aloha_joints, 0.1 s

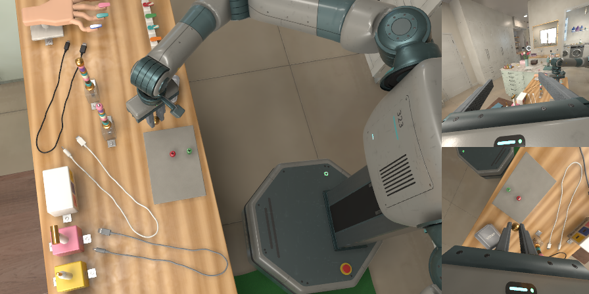R joints 59 40 -60 99 -113 101 -72, 617 -253 938, 0 0 -100, 84 54 0, 21. L joints 29 51 -1 116 -80 52 -24, 633 274 1283, 60 -80 -7, -80 -60 0, 128. Torso joints 794. Base. Camera 602 218 2115, -12 -30 -95, -99 13 9
[0.507, 0.884, -0.011, 2.016, -1.388, 0.903, -0.426, 1.00, 1.030, 0.691, -1.050, 1.720, -1.965, 1.768, -1.264, 0.16, 0.794, 0.000, 0.000, 0.000]

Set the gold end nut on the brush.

[0.507, 0.884, -0.011, 2.016, -1.388, 0.903, -0.427, 1.00, 1.123, 0.688, -1.080, 1.677, -1.902, 1.787, -1.487, 0.00, 0.794, 0.000, 0.000, 0.000]
